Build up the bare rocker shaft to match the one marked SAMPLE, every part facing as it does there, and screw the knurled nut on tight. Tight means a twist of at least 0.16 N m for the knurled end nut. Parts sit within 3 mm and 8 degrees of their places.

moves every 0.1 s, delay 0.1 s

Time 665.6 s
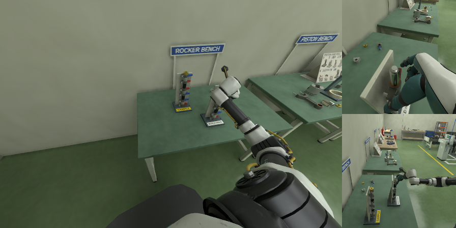C546 R589614407487582556597499525066t515492624i515602625m507543571r490541561l478540556e594601301 E474544

R501495494r500500502l501500502
R502491489m500500501r500500502
R502489487r500500502l500500502
R502490487l500500502
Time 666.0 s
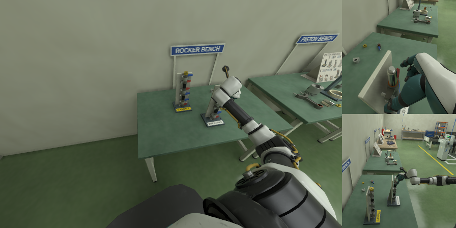C546 R590612405487582556597499524066t515491624i515602625m507543574r490541564l479539558e598598299 E474544

R502490489500500500500r500499501
R498491490r500499501e528433497
R495495494499500500500e516450499
Re505479501
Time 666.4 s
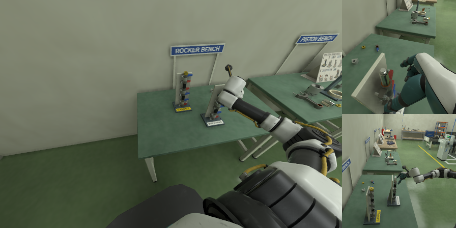C546 R590609401487582556597499524066t515491624i515602625m507543574r490540566l478539560e609578296 E474544

hold
hold
hold
hold
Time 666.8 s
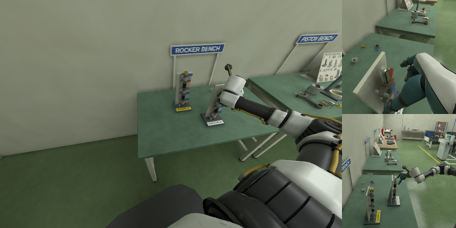C546 R590609400487582555597499524066t515491624i515602625m507543574r490540566l478539560e611572296 E474544

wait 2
R499496500
R500489501498499500500e500492502
R500478503496497499500e500482504
R500466505495495498500
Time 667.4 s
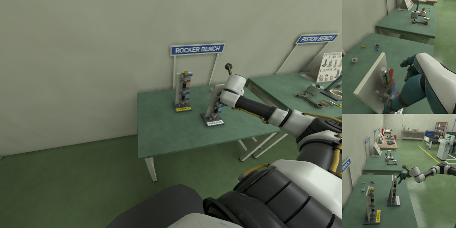C546 R590607401486583554597500525066t515491624i515602625m507543574r490540566l478539560e611568297 E474544

R500456504493494497500
R499449502492493497500
R499448498493493498500
R498452496494494499500
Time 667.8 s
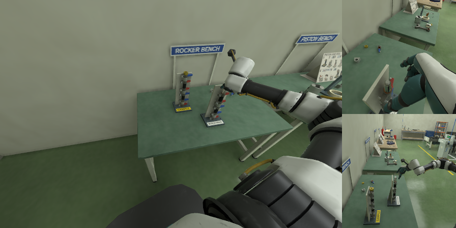C546 R590592402485588545594499533066t515491624i515602625m507543574r490540566l478539560e610555299 E474544

R498461495495495499500
R498473495496497499500
R498488497
R499495499
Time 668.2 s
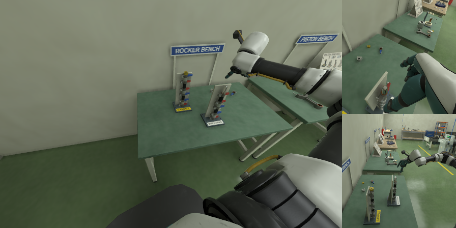C546 R590576401484591538592500539066t515491624i515602625m507543574r490540566l478539560e609542298 E474544

hold
hold
hold
hold
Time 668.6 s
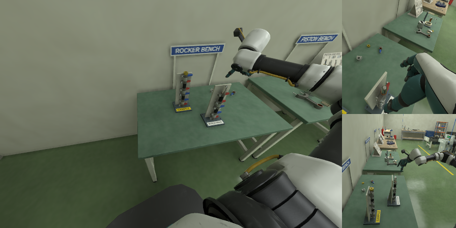C546 R589576400484591537592500540066t515491624i515602625m507543574r490540566l478539560e609540298 E474544

hold
R498499500
hold
R499498500
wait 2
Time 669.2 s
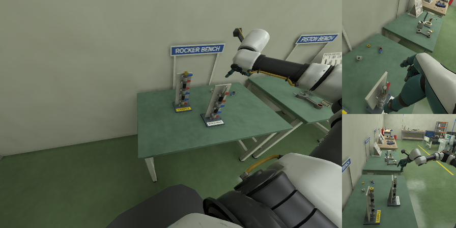C546 R589576401484591537592500539066t515491624i515602625m507543574r490540566l478539560e609539298 E474544

hold
B499498501
B498496504
B497493506
B496490508
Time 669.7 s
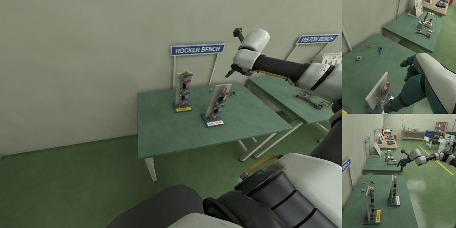C546 R590576401484591537592500539066t515491624i515602625m507543574r490540566l478539560e610539299 E474544

B494487510
B493484513
B492482515
B491479517
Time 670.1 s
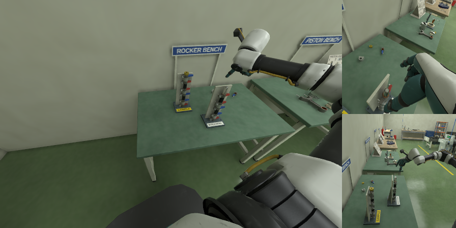C546 R590576401484591537592500539066t515491624i515602625m507543574r490540566l478539560e610539299 E474544

B490477519
B490474521
B489473523
B488471525
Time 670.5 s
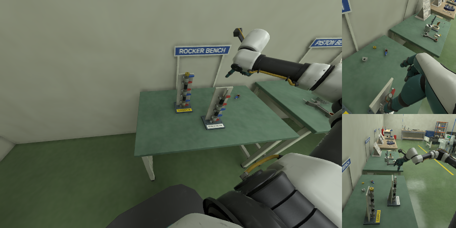C546 R590576401484591537592500539066t515491624i515602625m507543574r490540566l478539560e609539299 E474544

B487468527
B486466527
B485464529
B484463531
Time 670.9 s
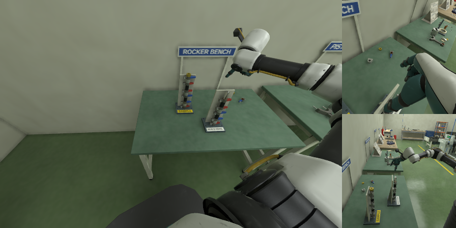C546 R590576401484591537592500539066t515491624i515602625m507543574r490540566l478539560e609539298 E474544

B484461532
B484460533
B484459534
B483458534
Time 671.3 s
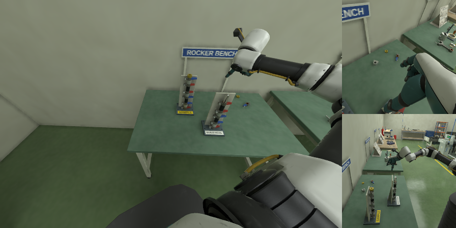C546 R589576401484591537592500539066t515491624i515602625m507543574r490540566l478539560e609539299 E474544

B483458534
B482457535
B482457535
B482457536
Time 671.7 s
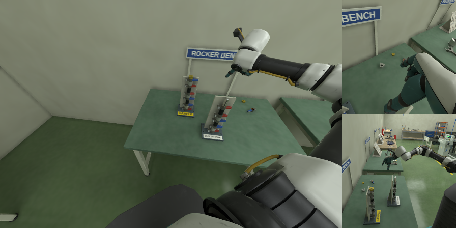C546 R589576401484591537592500539066t515491624i515602625m507543574r490540566l478539560e610539300 E474544

B483457536
B483457535
B483457535
B483458534
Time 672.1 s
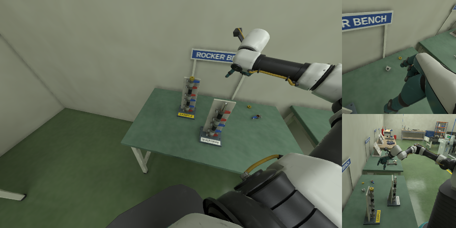C546 R589576401484591537592500539066t515491624i515602625m507543574r490540566l478539560e609539299 E474544

B483459534
B484460533
B484461532
B484462531
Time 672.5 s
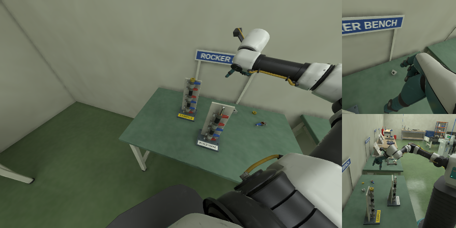C546 R589576401484591537592500539066t515491624i515602625m507543574r490540566l478539560e608539299 E474544

B485464530
B486466528
B487468527
B488469526
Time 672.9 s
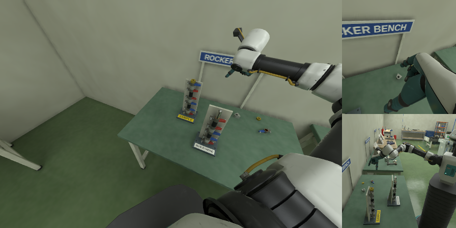C546 R589576401484591537592500539066t515491624i515602625m507543574r490540566l478539560e608539298 E474544

B488471524
B489474521
B490476519
B491479517
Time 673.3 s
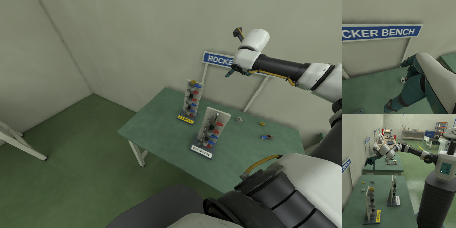C546 R589576401484591537592500539066t515491624i515602625m507543574r490540566l478539560e609539299 E474544

B492481516
B493484514
B494487511
B495490509
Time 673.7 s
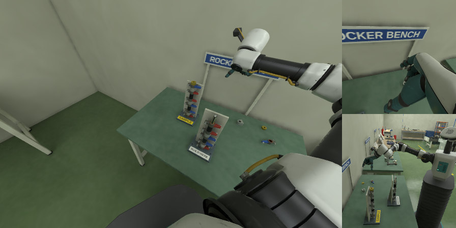C546 R589576401484591537592500539066t515491624i515602625m507543574r490540566l478539560e609539298 E474544

B497492507
B498495504
hold
hold
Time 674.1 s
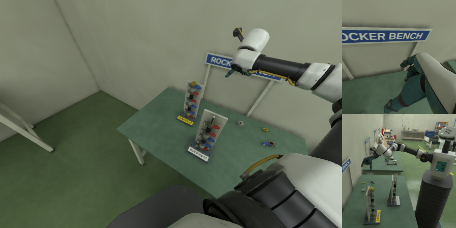C546 R589576401484591537592500540066t515491624i515602625m507543574r490540566l478539560e608539298 E474544

hold
hold
R503501502501501501500
R508506505502502502500
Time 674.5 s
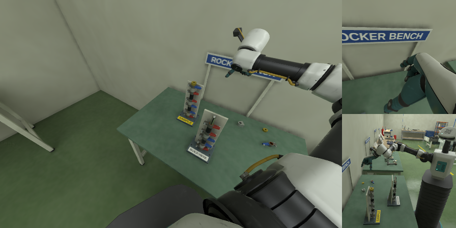C546 R589576401484591537592500539066t515491624i515602625m507543574r490540566l478539560e609539298 E474544

R514513509504504502500
R520520512506506503500
R527528513507508504500
R533537512507509504500
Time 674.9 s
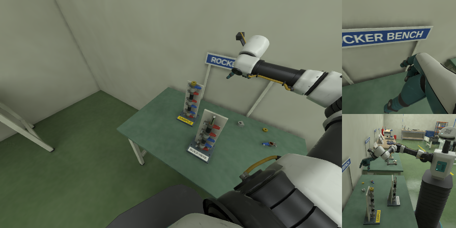C546 R596582406483588544594502533066t515491624i515602625m507543574r490540566l478539560e610549299 E474544

R538545510507510504500
R542554505507511503500
R544561499507512501500
R543567491506512500500
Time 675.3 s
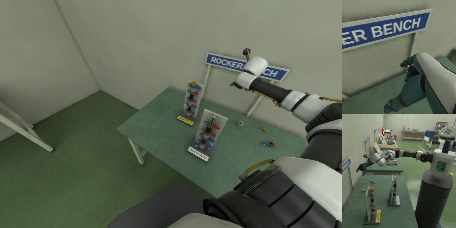C546 R613603410485583554598505520066t515491624i515602625m507543574r490540566l478539560e610569298 E474544

R541570484504511499500
R537570477502510499500
R530568473501509498500
R524562471500507497500
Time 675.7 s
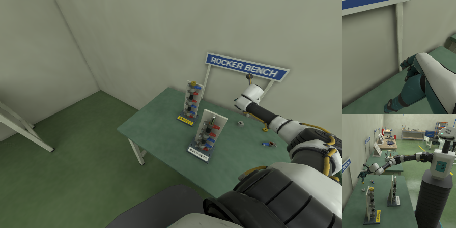C546 R630632404494580559600504505066t515491624i515602625m507543574r490540566l478539560e608587292 E474544

R518554472499505498500
R513544474498504498500
R508531480498503498500
R504518487499502499500
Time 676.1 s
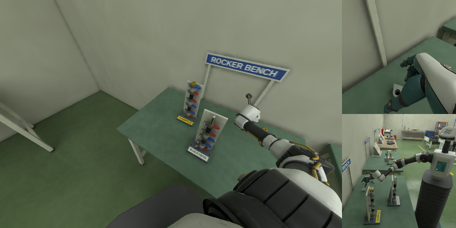C546 R637653395500581558600501498066t515491624i515602625m507543574r490540566l478539560e606597287 E474544

R501507493
hold
hold
hold
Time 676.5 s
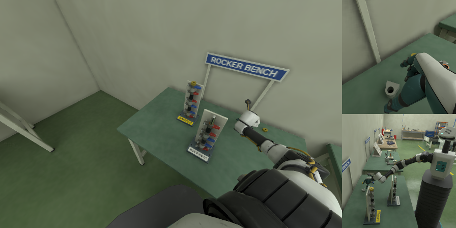C546 R638658391502582557600500497066t515491624i515602625m507543574r490540566l478539560e605599286 E474544

hold
hold
R500497500
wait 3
R499500499t500511500i500488500
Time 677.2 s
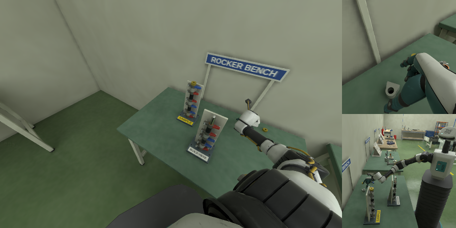C546 R639658392502582557600500497066t515491624i515602625m507543574r490540566l478539560e605599286 E474544

R499503500t500513500i500486500
R499509502t500512500i500488500
R499514504t500510500i500494500
R498514503t500506500i500495500
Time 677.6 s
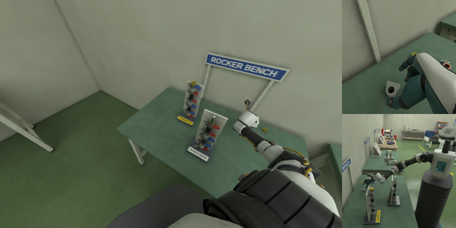C546 R639662393502582557600500497044t515506624i515587625m507543574r490540566l478539560e600604287 E474544

R498509502i500495500
R499503500t500509500i500489500m500500498r500501498l501500498
Rt500504500i500496500m500501500r500501500l501500500
Rt500499500i500502500r500500501
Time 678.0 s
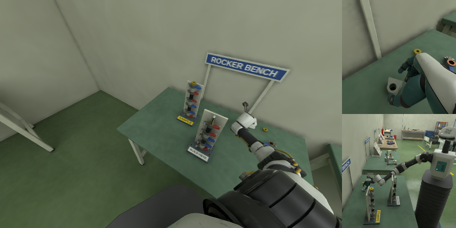C546 R638665393502582557600500497031t515514624i515578625m507543573r490541565l479539559e597607289 E474544

hold
hold
R500504501
R500511502t500501500i500499500
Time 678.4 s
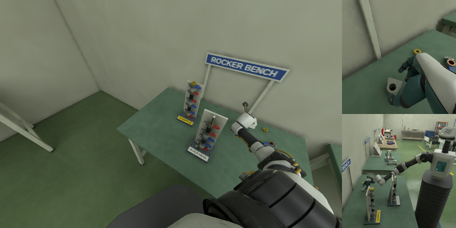C546 R639665393502582557600500497038t515510624i515583625m507544574r490540566l479539560e597607289 E474544

R499517503t500507500i500493500r500500499l500500499
R499518504t500501500i500499500r500500499l500499500
R499515503t500509499i500491499m500499499l500500499
R499511502t500499500i500502500m500499500r500500501l500500501
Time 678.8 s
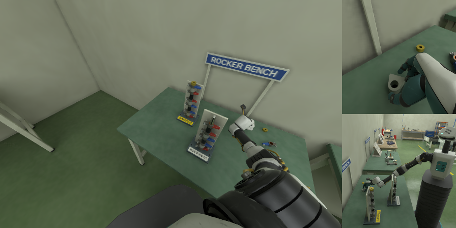C546 R639674395502582557600500497032t515514624i515578625m507544574r490540566l479539559e588612294 E474544

R499504500
hold
R499497499
hold
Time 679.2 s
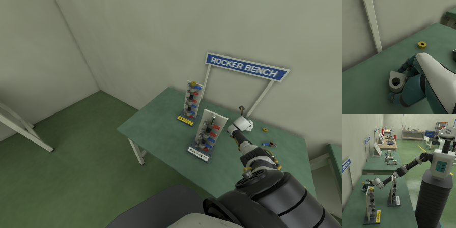C546 R639675396502582557600500497033t515514624i515580625m507543574r490540567l479539560e586613296 E474544

Rl500500499
Rt500505500i500495500
hold
Rt500505500i500495500
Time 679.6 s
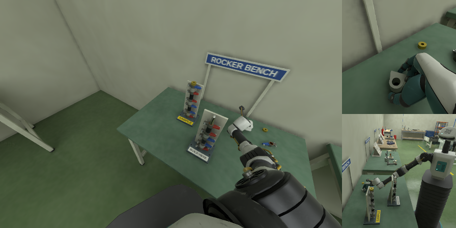C546 R639675396502582557600500497028t515517625i515577625m507543574r490540567l479539559e586613296 E474544

Rt500504500i500495500
Rt500504500i500495500
Rt500504500i500495500
Rt499500500i500499500
Rt500508498i501492498m500500499r500500498
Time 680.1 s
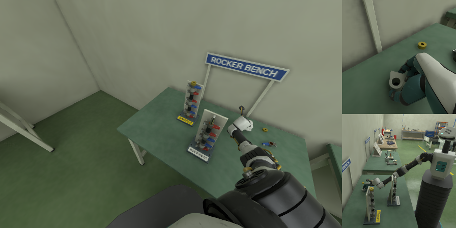C546 R639675396502582557600500497023t515520625i515572626m507543574r490540567l479539559e586613296 E474544

Rt501516496i502484496m500500497r500500497l501500497
Rt502522494i503479494
Rt502521495m500500497r500500497
Rt502521495m500500497r500500497l501500498
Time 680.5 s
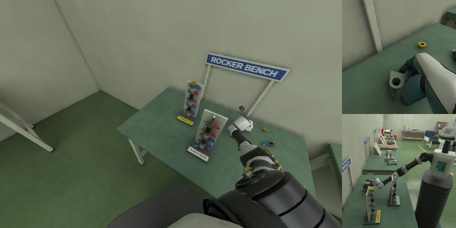C546 R639675396502582557600500497020t515522624i516571625m507543571r490540564l479539557e586613296 E474544

Ri502479494m500500497r500500497l501500498
Rm500500497r500500497l500500498
Rm500500497r500500497l500500498
R499496498
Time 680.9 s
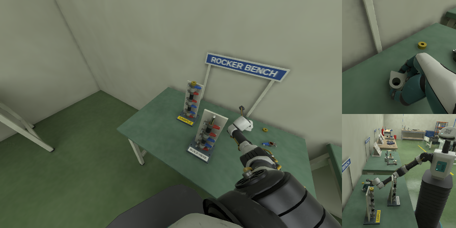C546 R639675396502582557600500497020t515522624i515571625m507543567r490540560l479539554e586613296 E474544

R500490498m500500497r500501497l500501498
R498482499500499500500
R490478504499494502500
R478481509498487505500m500501499r499501499l500501499
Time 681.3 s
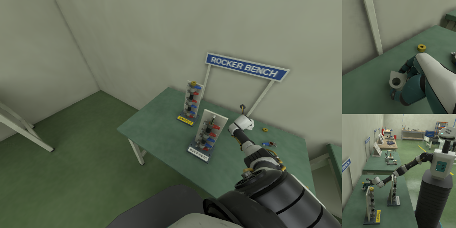C546 R637670397499582557600501500020t515522624i515571625m507543564r490541557l479540552e591611293 E474544

R463489516498478509500
R452498520499472511500
R446500522503471512500m500501499r500502499l500501499
R443497522506472511500
